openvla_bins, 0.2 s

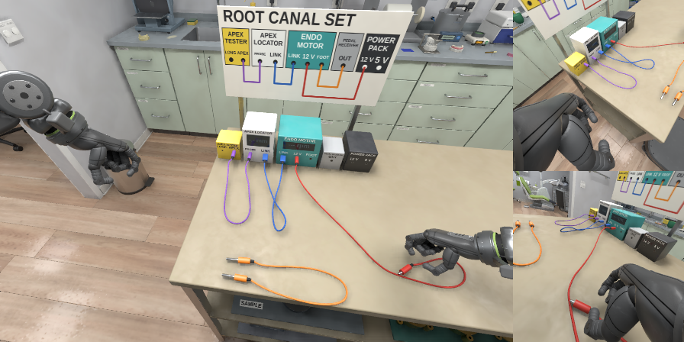R 361 203 518, -39 77 50, -46 -63 62, 12, tips 14 22 91, 14 57 92, 5 36 62, -8 34 55, -18 33 50. L -279 21 473, 12 95 30, -47 32 -82, 18, tips 14 -18 91, 14 -61 91, 5 -36 62, -8 -33 55, -18 -33 50. Base. Head 8 46. Camera 545, 0 -70 -72

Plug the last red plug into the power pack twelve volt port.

128 128 128 128 128 128 35 128 128 128 128 128 128 128 128 128 128 128 128 128 128 128 128 128 128 128 128 128 56 128 128 128 128 128 128 128 128 128 128 128 128 128 128 128 128 128 128 128 128
